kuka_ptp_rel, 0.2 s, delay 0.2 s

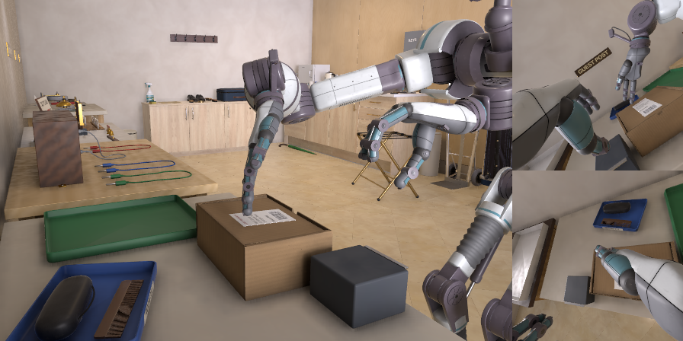R joints 99 34 -64 92 87 -67 81, 785 55 203, -39 76 -52, 81 1 -59, 35, tips 72 128 92, 37 177 120, 6 190 125. L joints 102 65 -84 139 2 -67 83, 682 169 221, 61 -5 -79, -78 13 -61, 70, tips 21 -13 154, 30 -103 155, 5 -103 155. Torso joints 395. Base. Camera 1245 721 387, -46 -86 -23, -88 47 0

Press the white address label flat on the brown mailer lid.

R: PTP_REL {A1 -1.58, A2 1.26, A3 -0.40, A4 1.85, A5 -0.89, A6 1.13, A7 0.29}
R: GRIP(35.1)
L: PTP_REL {A1 -0.15, A2 0.27, A3 -0.03, A4 -0.18, A5 -0.11, A6 0.48, A7 0.17}
L: GRIP(70.1)
